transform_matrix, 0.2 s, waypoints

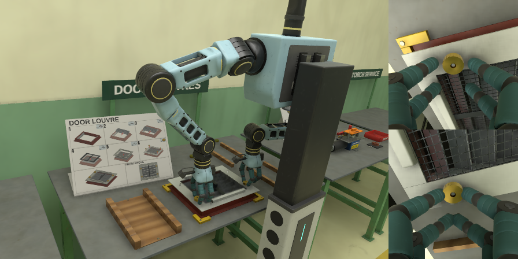R 103 22 58, -3 -8 -100, 96 -27 0, 17, tips 17 -17 130, 19 17 131, -19 5 127, -19 -5 127. L 113 277 57, -3 -8 -100, 96 -29 0, 34, tips 19 25 131, 19 -25 131, -19 -24 131, -19 24 131. Base. Camera -606 924 685, 73 -59 -35, -60 -79 9
right matrix: 0.273 0.962 -0.027 0.103 0.959 -0.275 -0.076 0.022 -0.080 -0.005 -0.997 0.058; gripper: 0.017; thumb: 0.017 -0.017 0.130; index: 0.019 0.017 0.131; middle: -0.019 0.005 0.127; ring: -0.019 -0.005 0.127
left matrix: 0.289 0.957 -0.027 0.113 0.953 -0.291 -0.081 0.277 -0.086 -0.002 -0.996 0.057; gripper: 0.034; thumb: 0.019 0.025 0.131; index: 0.019 -0.025 0.131; middle: -0.019 -0.024 0.131; ring: -0.019 0.024 0.131
base: 0.000 0.000 0.000

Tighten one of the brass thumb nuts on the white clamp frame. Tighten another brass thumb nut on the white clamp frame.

right matrix: 0.292 0.956 -0.030 0.102 0.953 -0.294 -0.076 0.022 -0.081 -0.006 -0.997 0.057; gripper: 0.002; thumb: 0.018 -0.001 0.123; index: 0.019 -0.009 0.117; middle: -0.019 -0.010 0.118; ring: -0.019 0.010 0.118
left matrix: 0.289 0.957 -0.027 0.113 0.953 -0.290 -0.082 0.277 -0.086 -0.002 -0.996 0.057; index: 0.019 -0.025 0.132
